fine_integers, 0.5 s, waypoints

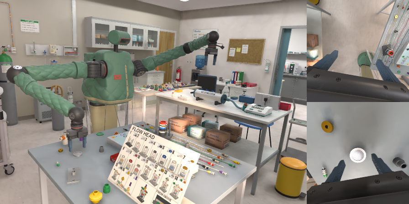R 553 -598 46, 0 0 -100, -5 100 0, 76. L 743 430 548, 0 0 -100, 0 -100 0, 110. Base. Camera 1728 -1133 642, -70 68 -23, 69 72 5
55285,-59824,4636,839,-31403,6,7633,74268,42986,54785,-31406,-8,28,11000,0,0,0

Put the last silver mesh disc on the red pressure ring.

55138,-59736,1374,840,-31404,2,6933,74286,42972,54778,-31418,-8,34,11000,6,4,0
